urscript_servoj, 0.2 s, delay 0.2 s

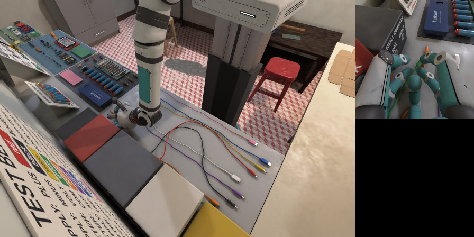R joints -5 87 81 84 -55 130, 606 -160 44, 27 -79 -55, -70 23 -68, 25, tips 0 -29 146, 28 -9 147, 7 9 146, 12 -17 93, -12 -4 147. Torso joints 940. Base. Camera 717 393 669, -40 -44 -80, -72 70 -3
servoj([-0.0799, 1.5113, 1.4184, 1.4613, -0.9542, 2.2628])
rq_move(215)
set_thumb([0.000, -0.029, 0.146])
set_index([0.028, -0.009, 0.147])
set_middle([0.007, 0.009, 0.146])
set_ring([0.012, -0.017, 0.093])
set_little([-0.012, -0.004, 0.147])
set_torso([0.940])
set_base([0.000, 0.000, 0.0000])

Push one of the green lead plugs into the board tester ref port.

servoj([-0.0857, 1.4972, 1.3944, 1.5562, -0.9697, 2.2171])
set_middle([0.007, 0.010, 0.147])
